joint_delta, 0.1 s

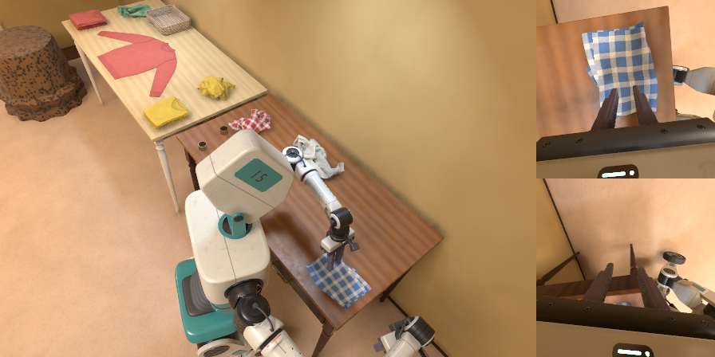R joints 78 66 -74 90 -88 92 111, 471 -385 873, -1 14 -99, -100 -4 0, 50. L joints 90 10 -92 89 -89 78 8, 437 -60 859, 1 -17 -99, -95 -32 5, 31. Torso joints 306. Base. Camera -40 -563 2118, 22 60 -77, 95 -31 3

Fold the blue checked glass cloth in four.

R502491501488501502490497 L497492501487498494591500 B500500500
